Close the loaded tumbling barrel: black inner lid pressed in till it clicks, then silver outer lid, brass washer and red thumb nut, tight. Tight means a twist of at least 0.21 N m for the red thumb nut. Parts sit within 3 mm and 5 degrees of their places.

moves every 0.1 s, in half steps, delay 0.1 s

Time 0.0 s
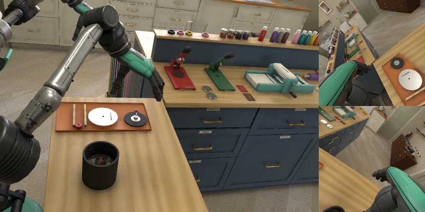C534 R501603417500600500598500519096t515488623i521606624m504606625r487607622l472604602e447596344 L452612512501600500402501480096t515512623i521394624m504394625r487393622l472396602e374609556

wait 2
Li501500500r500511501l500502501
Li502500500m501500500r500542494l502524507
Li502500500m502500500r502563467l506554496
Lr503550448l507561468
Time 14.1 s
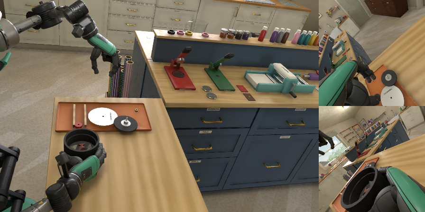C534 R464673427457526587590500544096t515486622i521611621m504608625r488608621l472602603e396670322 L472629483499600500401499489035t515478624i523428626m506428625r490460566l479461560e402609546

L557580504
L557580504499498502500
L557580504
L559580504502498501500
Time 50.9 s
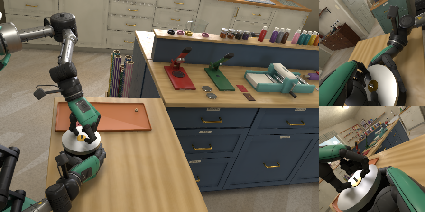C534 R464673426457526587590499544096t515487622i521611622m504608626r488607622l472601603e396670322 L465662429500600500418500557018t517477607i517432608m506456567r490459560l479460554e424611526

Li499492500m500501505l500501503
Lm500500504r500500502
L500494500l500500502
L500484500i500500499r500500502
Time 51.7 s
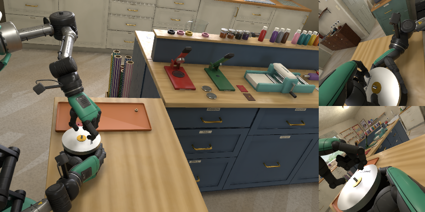C534 R464673426457526587590499544096t515487622i521611622m504608626r488607622l472601603e396670322 L465656429501600500418501557025t516480607i516424607m506456574r491459565l478461559e423608526

L500476500
hold
Rm500482502r500486503
hold
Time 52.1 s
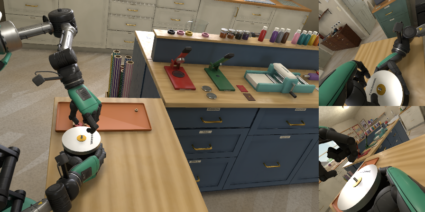C534 R464673426457526587590499544096t515487622i521611622m504608626r488607622l472601603e396670322 L465651429500600500418501557024t516480607i516426607m506456574r491459566l478461560e423606526

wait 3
L501500503
hold
hold
L500500500
hold
hold
Lt501502504i500497506m500500505
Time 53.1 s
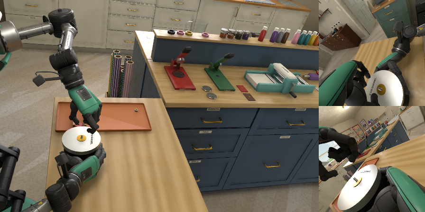C534 R464673426457526587590499544096t515487622i521611622m504608626r487607622l472601603e396670322 L465651429500600500418500557024t516480607i516426607m506456574r491459566l478461560e423606526

Lt502509512i501487514m499498521
Lt501520516i504476516m498477542
Lt497527511i506475509m500445543
Lt498522504i505487503m501447527
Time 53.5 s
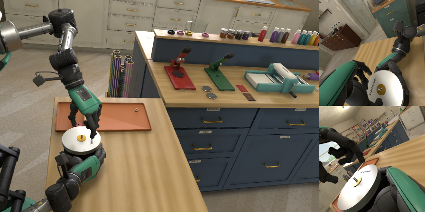C534 R464673426457526587590499544096t515487622i521611622m504608626r487607622l472601603e396670322 L465651429500600500418500557055t518495622i518405624m505445609r491459566l478461560e423606526

Lt500511500i504497500m502464508
Lt500504500i502498500m501484501
Lt499502500m500492500
hold
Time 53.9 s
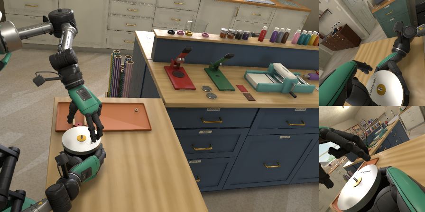C534 R464673426457526587590499544096t515487622i521611622m504608626r487607622l472601603e396670322 L465651429500600500418500557096t516512623i523395625m506396626r491459566l478461560e423606526

hold
hold
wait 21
L496496516500504500500t500490502i500508501m500506500
L489490532500508500500t500484502i500513501m500511500
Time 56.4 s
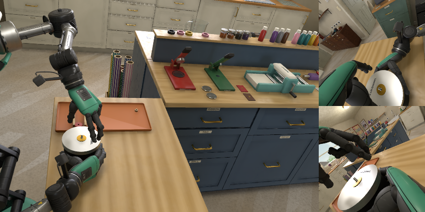C534 R464673426457526587590499544096t515487622i521611622m504608626r487607622l472601603e396670322 L465651429500600500418500557096t515512623i523395624m506394626r491459566l478461560e423606526

L484484554500516500500t500485501i500513500m500511500
L478478569500522500500t500490500i500511500m500511500e448508559
L476474581500526500500t500491500i500512500m500512500e434508566
L474476589499528502500t500488500i500512500m500512500e425514567
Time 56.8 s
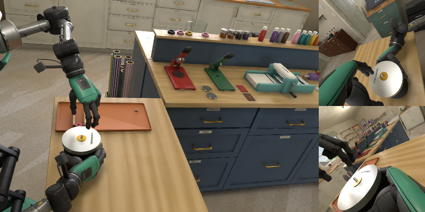C534 R464673426457526587590499544096t515487622i521611622m504608626r487607622l472601603e396670322 L461647441501600500426501567069t515495625i523412625m506408626r491459566l478461560e415608535

L474488589499530502500t500488500i500511500m500512500
L475502587501532503500t500490500m500512500
L477526577501532503500t500498500i500505500m500505500
L481546568500532500500t500498500i500504500m500506500
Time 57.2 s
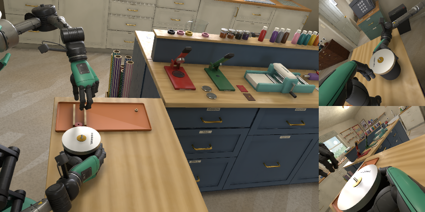C534 R464673426457526587590499544096t515487622i521611622m504608626r487607622l472601603e396670322 L456646459500600500442500582042t515481625i523425625m506424626r491459566l478461560e400613548

L484568554500530500500t500498499i500502499m500502499
L487580542501528503500t501487497i500506499m500507498r500500498l501500498
L489580532501524503500t500498500i500501500m500501500r499500500l501500500
L492572525500518500500t501491498i500505499m500505499r500500499l500500499e480518507
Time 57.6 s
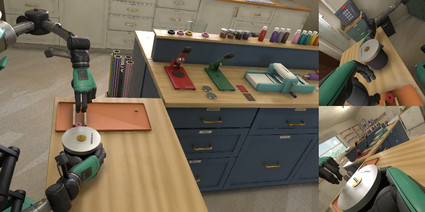C534 R464673426457526587590499544096t515487622i521611622m504608626r487607622l472601603e396670322 L452661470500600500461500592030t516475623i523430625m506429624r490459565l479461559e389621553

L496556516500512500500t499505501i500498501m500498501r500500501l500500501
L499540508
L498522504500502500500
hold
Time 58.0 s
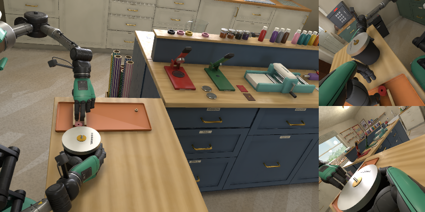C534 R464673426457526587590499544096t515487622i521611622m504608626r487607622l472601603e396670322 L451672472500600500468500595034t515477624i523429626m506428625r490459566l479461560e386624554

Ri500484505r502486503
hold
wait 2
L500514500500502500500
L500528500500506500500
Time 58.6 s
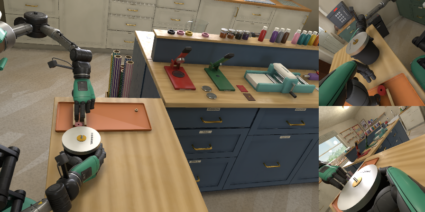C534 R464673426457526587590499544096t515487622i521611622m504608626r488607622l472601603e396670322 L451672473500600500468500595035t515479624i523428626m506428625r490459566l479461560e386624554

L502538501
L502540501500504500500
L500536500
L497528501
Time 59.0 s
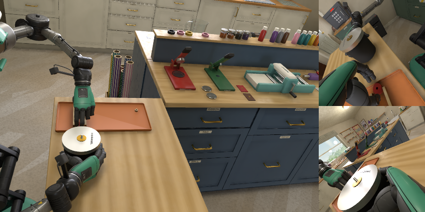C534 R464673426457526587590499544096t515487622i521611622m504608626r488607622l472601603e396670322 L452680472500600500471500596035t515479624i523428626m506428625r490459566l479461560e387627554

L499514502
hold
L500500500
hold
Lt500497500i500504500m500503500
Lt500495500i500506500m500505500
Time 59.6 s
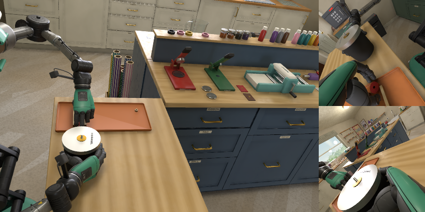C534 R464673426457526587590499544096t515487622i521611622m504608626r488607622l472601603e396670322 L452683472500600500471500596035t515479624i523429626m506428625r490459566l479461560e387628554

Lt500495500i500506500m500505500
Lt500496500i500506500m500505500
Lt500496500i500506500m500505500
Lt500499500m500505500
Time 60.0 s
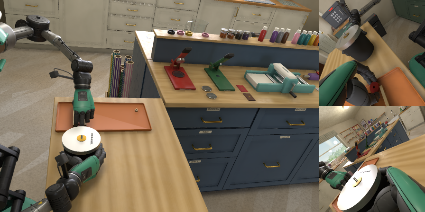C534 R464673426457526587590499544096t515487622i521611622m504608626r488607622l472601603e396670322 L452683472500600500471500596024t515474624i523436626m506434625r490459566l479461560e387628554

Lt500501500i500501499m500505500
Lt500499500i500503499m500501500
Lt501492499i500505499m500501499r500500499l500500499
Lr500500497l500500497
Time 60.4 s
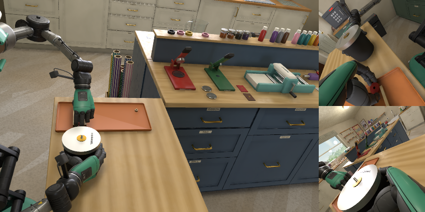C534 R464673426457526587590499544096t515487622i521611622m504608626r488607622l472601603e396670322 L452683472500600500471500596022t514475625i524438626m506437626r490459566l479461560e387628554

L500498500
L500484500t501494499r500500497l501500497
L500468500498498499500l501499498
Ri501484505r500486503 L501450498500494500500r500499498
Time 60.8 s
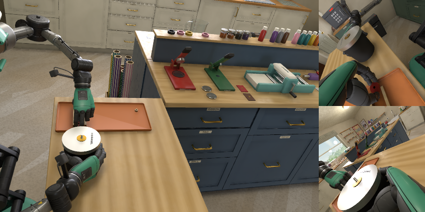C534 R464673426457526587590499544096t515487622i521611622m504608626r488607622l472601603e396670322 L452681472500600500471500596021t515473625i524438626m506437625r490460562l479461556e387628554

L503438493500486500500
L504444484500476500500e504476500
L506458481500468500500e504476500
L507466477500464500500l500500499
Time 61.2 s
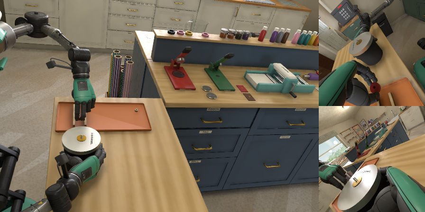C534 R464673426457526587590499544096t515487622i521611622m504608626r487607622l472601603e396670322 L452670470500600500459500591021t515473625i525438626m506437625r490459561l479460555e387624554

L507466477500462500500t501493498m500502499r499500499
L505468476500462500500i499505498
L507466477500464500500r500500499
L507466477500464500500
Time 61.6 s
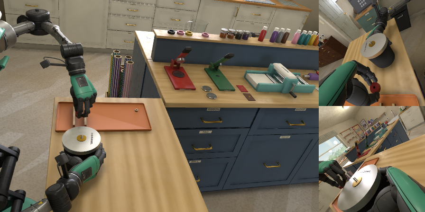C534 R464673426457526587590499544096t515487622i521611622m504608626r487607622l472601603e396670322 L454663465500600500436500577021t515473624i524438626m506437625r490459560l479460554e390620553

L507466477501462498500r500499499l500499499
L505468478501462498500
L505466478500462500500
L505466476500464500500e537468478
